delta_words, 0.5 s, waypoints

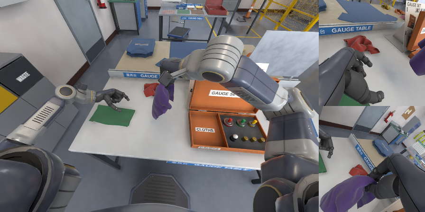R 24 290 338, -13 97 22, -48 -25 84, 0, tips 14 37 125, 25 48 125, 6 50 126, -10 43 56, -22 42 51. L -189 458 368, 72 65 -27, -35 0 -94, 42, tips 15 -8 124, 15 -86 125, 7 -44 74, -10 -40 66, -21 -39 59. Base. Head 5 52. Camera 607, 0 79 61, 100 0 0

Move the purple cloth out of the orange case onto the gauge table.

R left 73 down 45 near 32 tipnear 2 tipright 1t506541479i492482491m497482489r500500500l500500500 L tipaway 0 close 1t500500500i500500500m500500500r500500500l500500500 B500500500
